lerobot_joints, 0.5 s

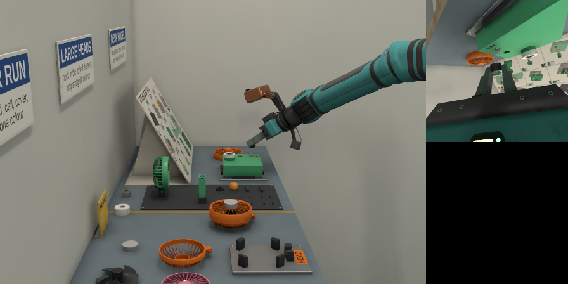R joints 30 7 109 61 29 -77, 783 -315 91, 80 2 -60, -2 100 0, 21. Base. Camera 77 1109 509, 50 -83 -26, -86 -52 1
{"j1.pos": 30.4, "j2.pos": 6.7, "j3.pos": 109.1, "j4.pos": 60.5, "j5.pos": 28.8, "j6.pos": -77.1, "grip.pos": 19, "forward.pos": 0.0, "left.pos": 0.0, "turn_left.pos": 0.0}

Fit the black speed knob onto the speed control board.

{"j1.pos": 29.9, "j2.pos": 6.5, "j3.pos": 110.8, "j4.pos": 63.3, "j5.pos": 28.0, "j6.pos": -80.0, "grip.pos": 0, "forward.pos": -0.1, "left.pos": 0.1, "turn_left.pos": 0.0}
